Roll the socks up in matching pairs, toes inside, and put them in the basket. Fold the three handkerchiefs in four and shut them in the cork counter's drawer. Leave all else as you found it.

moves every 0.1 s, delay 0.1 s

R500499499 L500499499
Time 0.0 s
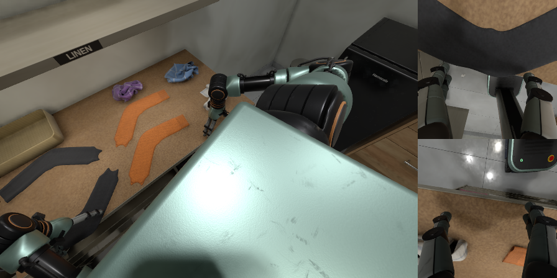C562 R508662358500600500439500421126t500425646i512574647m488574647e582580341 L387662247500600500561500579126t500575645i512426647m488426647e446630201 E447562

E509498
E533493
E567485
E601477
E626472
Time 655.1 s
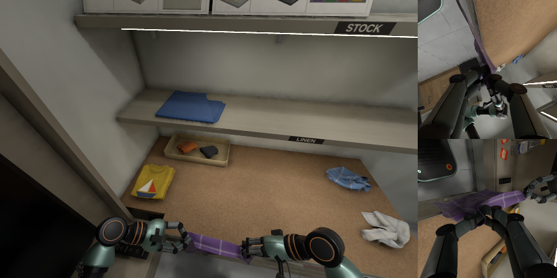C542 R528654288432572512429431512000t500485643i512497644m488496645e588623205 L479654297581559508524455586000t500501644i512497648m488499646e423631214 E500542

R501512513500500497500 L501513512500498500500
R502513513500500497500 L501513513500498500500
R502513512499500497500 L502512512500498500500
R502512512499500496500 L502512512501498501500
R502512512500501496500 L502512512501497501500
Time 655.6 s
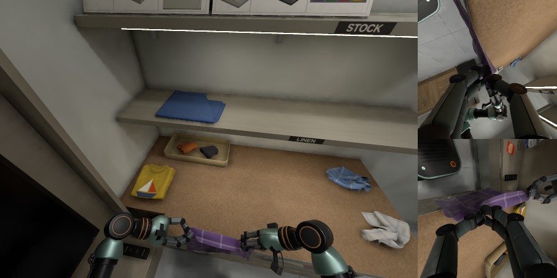C542 R529662295436576511425435513000t500485643i512497644m488496645e577630211 L480662304580559511521455587000t500501644i512497648m488499646e429633218 E500542

R502512512500501497500 L502512512500497500500
R502512512499500497500 L501513512500498500500
R502512512499500497500 L502512512500498500500
R502512512500500496500 L502513512500498500500
R502512511500500497500 L502512512500498501500
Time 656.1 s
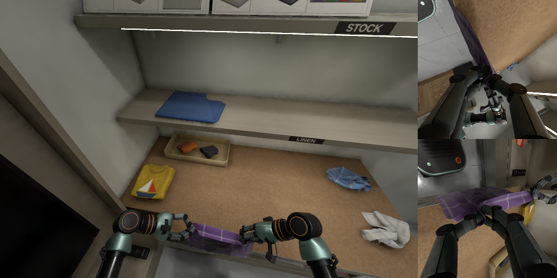C542 R530669302440580511422439514000t500485643i512497644m488496645e571633217 L481669311580559514518455588000t500501644i512497648m488499646e432635223 E500542

R502512512500500497500 L501512511500498501500
R502512513500500497500 L502512512501497500500
R502510515499500496500 L502510514
R503508517499501495500 L503508517502498501500
R503506518499501496500 L503507519502498501500
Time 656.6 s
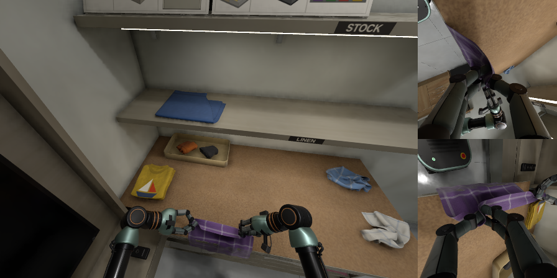C542 R531674309445583510419444515000t500485643i512497644m488496645e567635223 L482674317579559517515454588000t500501644i512497648m488499646e435636227 E500542

R503507519500500496500 L503507518502498501500
R503507519500500496500t500519491 L503507518502498501500
R503507519500500496500 L503507518502498501500
R504506518499500496500 L503507518502498501500
R503506518499500495500 L503507519503498501500
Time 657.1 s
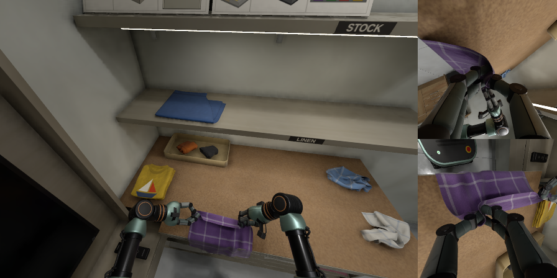C542 R533679320451587509415450516000t500486643i512497644m488496645e563636236 L484679329577559522512451586000t500501644i512497648m488499646e439637236 E500542

R503507518500500495500 L503507518502498501500
R503507518500500496500 L503506518502498501500
R504507518500500496500 L503506518502498500500
R504506519500500496500 L503507518502498500500
R503504518501500496500 L502505518502497501500
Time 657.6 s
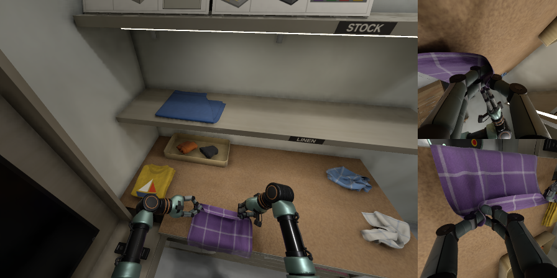C542 R535683329457590508411456516000t500486643i512497644m488496645e560636244 L486683338577559526510449585000t500501644i512497648m488499646e441636243 E500542

R503502517503501497500 L502502517501497501500
R503500516504501497500 L503500516501497501500
R504500515504500497500 L503500516501497501500
R504500516503500497500 L503500516501497501500
R503500517503501497500 L502500516501497501500
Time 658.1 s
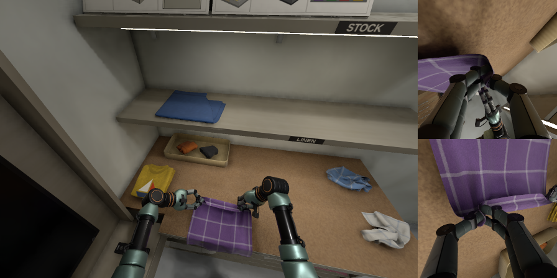C542 R537684339462592513409461514000t500486643i512497644m488497645e558635252 L488684348574559531507447585000t500501644i512497648m488499646e443635251 E500542

R503500516504501496500 L502501516500497502500
R503500516504500496500 L502500517500497501500
R503501515504500497500 L502500516501497501500
R503500516504500497500 L502501516501497501500
R504501515503501497500 L503500516501497501500
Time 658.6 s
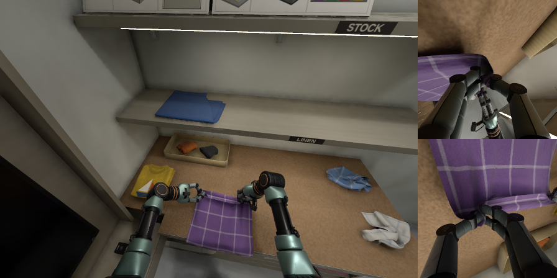C542 R539685348468593519407465513000t500486643i512497645m488497645e557634257 L490685357572560535503447584000t500501644i512497648m488499646e445633258 E500542

R504500516504501497500 L502500516501497501500
R503500516504500497500 L502500516501497501500
R503500516504500497500 L502501516501497501500
R504500516503501497500 L502501517501497501500
R504501516503501497500 L502500517501497501500
